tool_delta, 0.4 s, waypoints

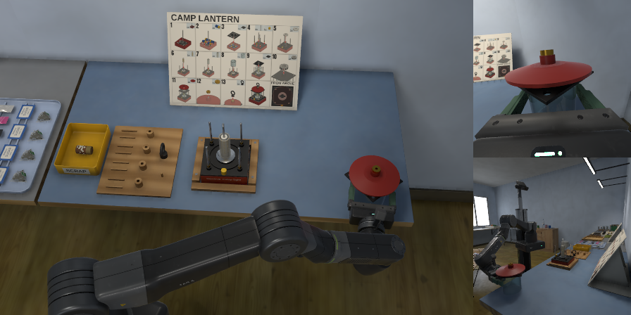R 345 1226 820, 17 0 99, 99 0 -17, 95. Camera 2067, -2 80 60, 100 3 0

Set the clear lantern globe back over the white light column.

R500500500500500500460
